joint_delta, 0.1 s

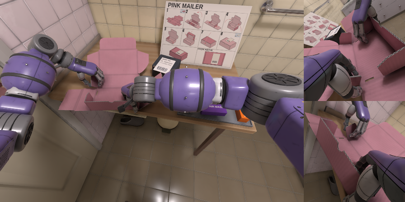R joints 100 11 -98 96 36 -56 61, 485 143 833, 5 4 -100, 76 64 7, 71, tips 15 4 124, 21 92 125, 4 87 124, -13 82 121. L joints 66 38 -9 68 72 -93 -74, 558 332 859, 7 2 -100, -32 95 0, 27, tips 15 -24 124, 21 -66 125, 4 -66 126, -12 -67 122. Torso joints 412. Base. Head 7 53. Camera 165 9 1285, 60 7 -79, 12 -99 0

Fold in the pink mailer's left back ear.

R497495493486519502488496t500501500i500495500m500499501r500500500 L503499499496499500499492t500496500i500505500m500506500r500505500 B500500500
